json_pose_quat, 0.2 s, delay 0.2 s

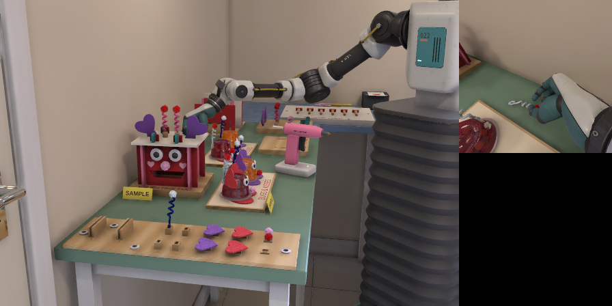R 528 -542 39, 33 40 -86, 78 -62 2, 3, tips 16 33 123, 16 59 123, 6 43 73, -10 40 65, -21 39 58. Base. Camera 1346 811 434, -56 -78 -27, -81 58 0
{"arm": {"position": [0.528, -0.542, 0.039], "rotation": [0.109, -0.867, -0.421, -0.244], "gripper": 0.003, "thumb": [0.016, 0.033, 0.123], "index": [0.016, 0.059, 0.123], "middle": [0.006, 0.043, 0.073], "ring": [-0.010, 0.040, 0.065], "little": [-0.021, 0.039, 0.058]}, "base": [0.000, 0.000, 0.000]}

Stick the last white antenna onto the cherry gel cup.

{"arm": {"position": [0.535, -0.531, 0.015], "rotation": [0.107, -0.868, -0.420, -0.240], "gripper": 0.012, "thumb": [0.016, 0.028, 0.125], "index": [0.015, 0.066, 0.126], "little": [-0.021, 0.039, 0.059]}}
